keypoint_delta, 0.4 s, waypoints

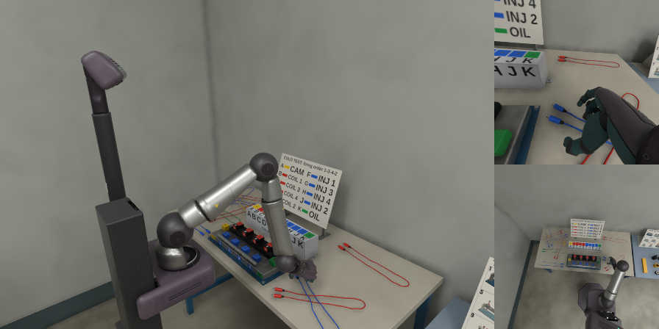R 189 853 1051, -13 87 48, 97 0 26, 46, tips 14 5 122, 15 88 122, 6 44 74, -10 40 66, -21 39 60. Base. Camera 903, -1 32 95, 100 4 0

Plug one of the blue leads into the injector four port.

R497513509497498501506498503t500500500i500500500m500500500r500500500l500500500 B500500500
